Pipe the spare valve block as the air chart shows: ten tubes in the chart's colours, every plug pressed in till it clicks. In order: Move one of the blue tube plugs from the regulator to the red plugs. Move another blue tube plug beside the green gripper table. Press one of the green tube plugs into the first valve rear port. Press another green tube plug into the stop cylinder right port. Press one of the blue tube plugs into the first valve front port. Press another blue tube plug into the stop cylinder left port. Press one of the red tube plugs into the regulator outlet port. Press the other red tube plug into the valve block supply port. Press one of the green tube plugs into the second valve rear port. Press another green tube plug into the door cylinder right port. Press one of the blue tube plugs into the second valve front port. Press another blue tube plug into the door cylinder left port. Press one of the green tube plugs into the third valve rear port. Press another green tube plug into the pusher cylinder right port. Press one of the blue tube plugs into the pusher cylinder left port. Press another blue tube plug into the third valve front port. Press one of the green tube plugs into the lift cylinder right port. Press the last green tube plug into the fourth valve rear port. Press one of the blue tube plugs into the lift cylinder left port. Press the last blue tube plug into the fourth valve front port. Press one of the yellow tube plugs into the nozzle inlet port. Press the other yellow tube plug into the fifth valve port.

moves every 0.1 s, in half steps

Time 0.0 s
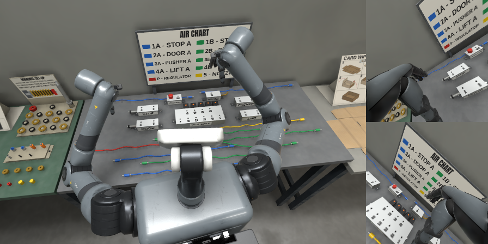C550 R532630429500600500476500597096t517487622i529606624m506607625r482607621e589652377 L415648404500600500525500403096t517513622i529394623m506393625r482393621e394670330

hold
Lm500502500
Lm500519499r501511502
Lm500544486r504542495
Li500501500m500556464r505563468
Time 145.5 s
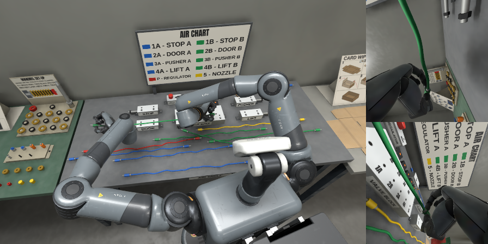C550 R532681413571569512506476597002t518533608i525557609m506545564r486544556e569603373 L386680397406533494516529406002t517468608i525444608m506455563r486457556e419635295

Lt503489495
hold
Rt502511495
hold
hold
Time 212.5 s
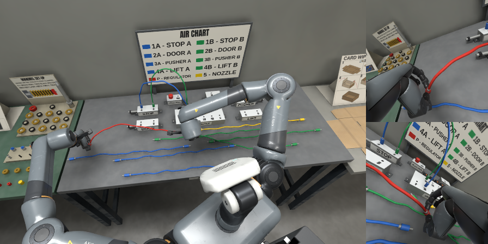C550 R502694390497600503515497599000t513535607i525556610m506545563r486543556e579613380 L380694377521598502555490417000t515466608i525443610m506455563r486457556e406645271

R464472477489490545500 L541472461516502473500t504486493i499514491
R464482475489486543500t505512494i499487491r500500501 L542482451519504483500t504483491i499516489
R462490473491484539500t505514493i499485490 L544488445519502489500t504481490i498518488
R460492471491482537500t506516492i499483488 L546490441519488485500t505479488i499520486
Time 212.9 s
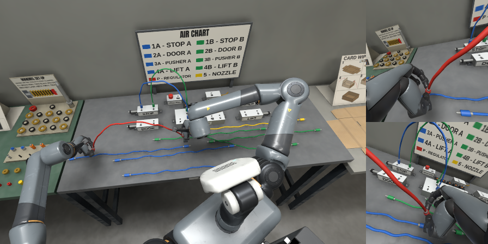C550 R494691385470595495505507600000t513535607i525556610m506545563r486543556e590617378 L388690368531594514553495416000t515466608i525443610m506455563r486457556e405645254

R460490469489480535500t506519490i498481486 L549492437520470475500t505477486i498522484
R460492467490480533500t507521488i499479484 L551492436518458469500t506476485i498522482
R456492467490480531500t507523487i498477482 L553490434514456469500
R454492467490480529500 L555492430512454473500t506478487i498521484
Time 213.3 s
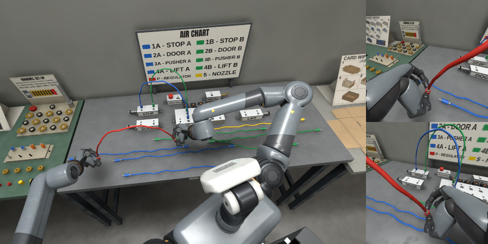C550 R483688376448583480486515598000t512535607i525556610m506545563r486543557e595621378 L401687353542582539576492436000t514466608i525443610m506455563r486457556e410641233

R452490464492478525500e492500503 L557492428512452477500t507477486
R451490462495476520500e477492506 L560490426509450481500t507476485i498522482
R449488462495476514500e467490510 L562488424507448486500
R450490466495480510500 L557488432501450486500
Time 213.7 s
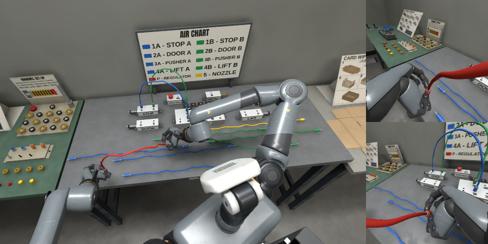C550 R472685368442575467468516593000t508538606i525554610m506545563r486543557e591620380 L414685338533573560593485467000t514466608i525443610m506455563r486457556e423634215

R458490471498482506500 L548490441497454484500
R468494478498486502500 L535492456493462479500e526498474
R479496486500492502500t512516492i499483487r500500499 L524494472492472475500
R488498493500496502500t512512494i499487490m500501499r500501498 L513498487493484479500
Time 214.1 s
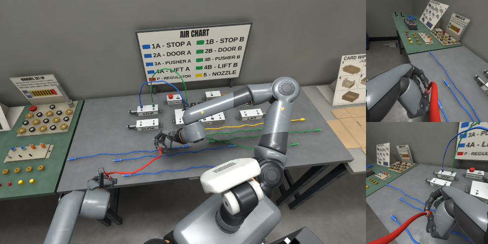C550 R466684363444573462459516590000t508537606i525554610m506545563r486543556e584618382 L420683330528571565595469493000t513466608i525443610m506455563r486457556e430633209

Rt511508497i499490493 L502500494
Rr500501500 Lt508478487i499521484
Rm500500501r500500501 Lt507482490i499517488m500499499
Lt506487493i499514491m500499498r500499499
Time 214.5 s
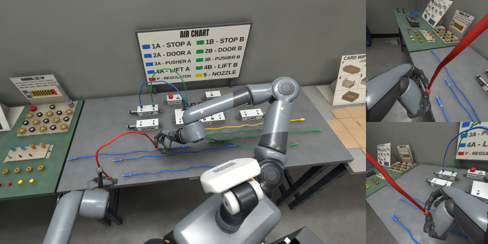C550 R466684363444573461459516590000t513535607i525556610m506546562r486544556e584618382 L421683329529571565594467494000t514466608i525443610m506455563r486457556e430633209

Lt505488494i499512492
Lm500501500
Lr500501501
hold
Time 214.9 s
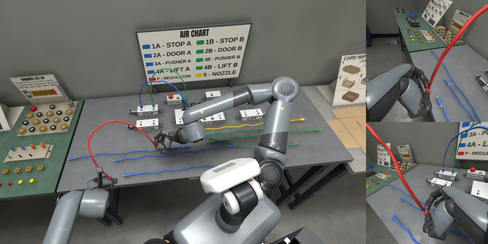C550 R466684363444573461459516590000t514534608i525556610m506546563r486544556e584618382 L421683329529571564594467494000t516466608i525443610m506455562r486457556e430633209

hold
hold
hold
hold
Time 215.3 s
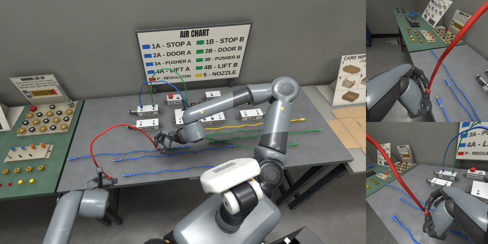C550 R466684363444573461459516590000t514534608i525556610m506546563r486544556e584618382 L420683329529571564594467494000t516466608i525443610m506455562r486457556e430633209

hold
hold
hold
hold
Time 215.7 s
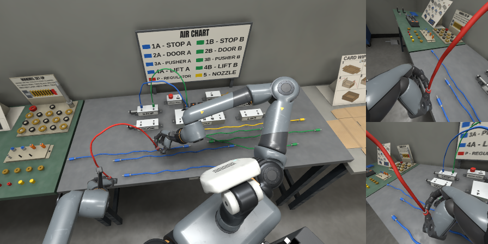C550 R466684363444573461459516590000t514534608i525556610m506546563r486544556e584618382 L420683329529571564594467494000t516466608i525443610m506455563r486457556e430633209

Rt504511494i499489492r500499500
hold
hold
B501500498
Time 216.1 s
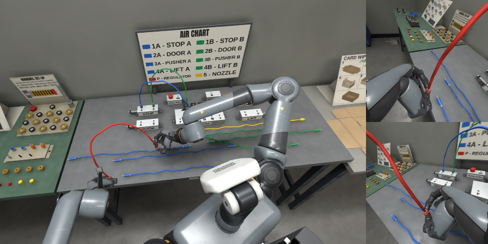C550 R466684363444573461459516590000t514534607i525556610m506546563r486543556e584618382 L420683329529571564594467494000t516466608i525443610m506455563r486457556e430633209

B503500489
B506500475
L500500504 B510500458
R502500504 B513499444
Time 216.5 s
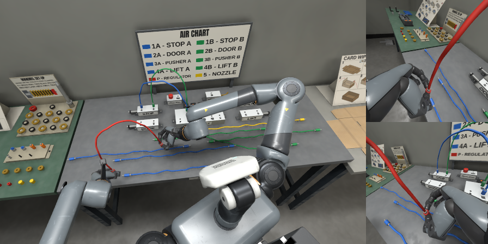C550 R471684370441573465466516593000t514534607i525556610m506546563r486543556e588618381 L423683340534571562593467487000t516466608i525443610m506455562r486457556e425633216

B515499433
R504500502 L502500502 B517499425
B519498420
L502500502 B519498416
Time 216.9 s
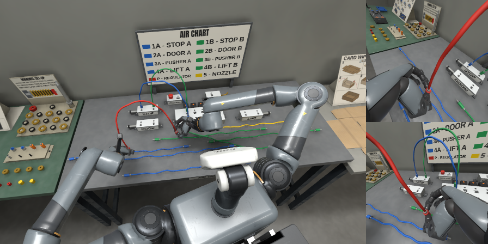C550 R488684387435573478485516598000t514534607i525556610m506546563r486543556e605618374 L435683367546571554589467468000t516466608i525443610m506455563r486457556e412633244

B519498417
B518498424
B517498432
B514499442
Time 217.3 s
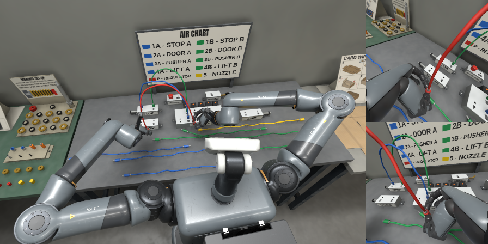C550 R509684401432573492505516599000t514534607i525556610m506546563r486543556e621618363 L453683392556571543581467451000t516466608i525443610m506455563r486457556e405633277

L498498498 B511499455
L498498496 B507499470
R498498498 B504499486
R496498498t503511495i499489493 L496498496
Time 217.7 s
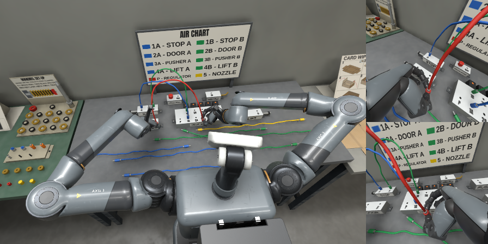C550 R517684404432573497513516598000t514534607i525556610m506546563r486543556e627618356 L461683400559571539576467445000t516466608i525443610m506455563r486457556e404633292

L496500498
hold
hold
hold
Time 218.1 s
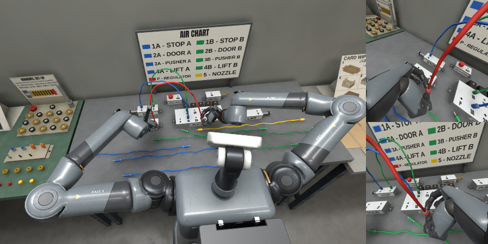C550 R516684404432573497513516598000t513535607i525556610m506546563r486543556e627618357 L460683399559571539577467445000t516466608i525443610m506455563r486457556e404633292

hold
B500500500
hold
hold
L502500500500500502500
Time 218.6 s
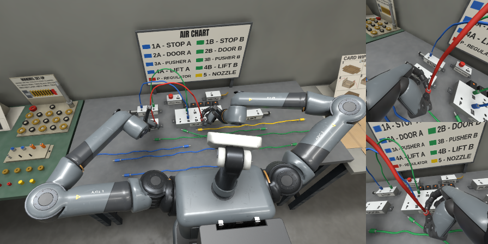C550 R516684404432573497513516598000t513535607i525556610m506546563r486543556e626618357 L460683399559571539577467445000t516466608i525443610m506455563r486457556e404633292

R500500506 L504500500502502502500
R501500516 L508500503502502502500
R500500532 L509502509502502504500
R496502554 L515502513504502504500
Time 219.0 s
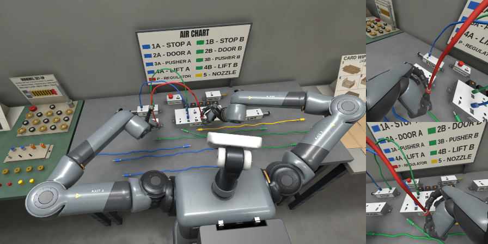C550 R516684406432573497513516598000t513535607i525556610m506546563r486543556e626619358 L461683400558571539577469444000t516466608i525443610m506455563r486457556e404633294

R492502576 L521502520506502506500
R491502592t504512495i499488493 L524502522509502509500
R491502600e467510540 L524502524511504511500
R491502602t505514493i499486491 L526502524511506511500
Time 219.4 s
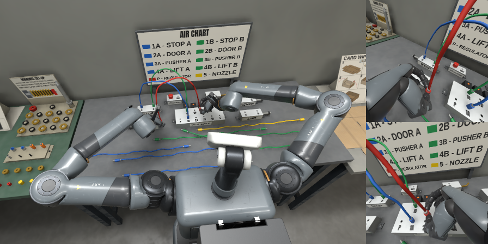C550 R514684426432573496512517598000t512535607i525556610m506546563r486543556e620621366 L466684405554572542577477440000t516466608i525443610m506455563r486457556e402634303

R488502603t506516492i499484489 L526502524509504509500
R488502605t506518490i498482487 L526502524506502504500
R490502606t507520488i498480485 L526502526502502502500
R490502604t508522487i498479483 L526504524
